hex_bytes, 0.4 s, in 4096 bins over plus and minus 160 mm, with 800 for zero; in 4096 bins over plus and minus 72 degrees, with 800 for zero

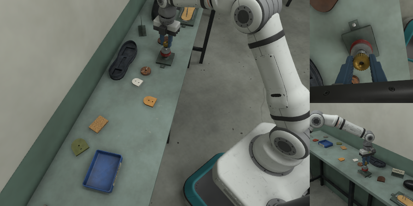R 46 635 782, 1 100 0, 87 -1 -49, 28. Camera 736, -1 82 57, 100 1 0

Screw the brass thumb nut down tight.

80080380480D804D41D35
